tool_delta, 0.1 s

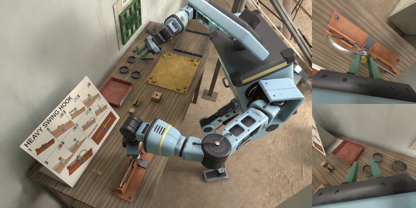R -94 842 1079, -78 58 -25, -31 0 95, 35. L -86 903 462, 0 100 0, -2 0 -100, 26. Base. Camera 1001, 1 77 64, 100 -1 0

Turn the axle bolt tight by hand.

R500500500 L500500498500500452500 B500500500
